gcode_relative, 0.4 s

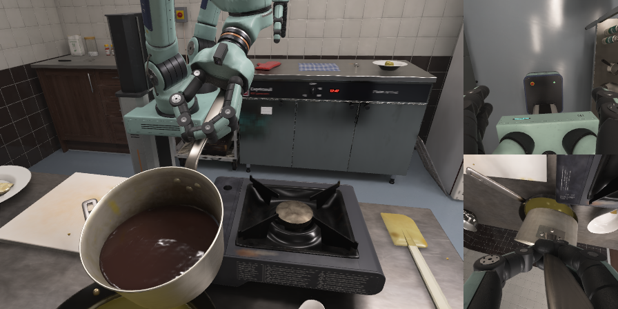R 352 -804 1161, -23 -72 -65, 97 -13 -21, 0, tips 0 -9 174, 15 0 167, -15 4 173. L 443 14 1237, 0 0 -100, 0 -100 0, 152, tips 0 92 177, 15 -91 178, -15 -91 178. Camera 508 -1233 1356, -19 87 -46, 98 20 -3

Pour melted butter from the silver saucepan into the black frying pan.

T1 G91 G1 X-17.2 Y-27.2 Z6.3 A6.3 B-1.2 C0.3 S0.0
T2 G91 G1 X0.0 Y-0.1 Z0.0
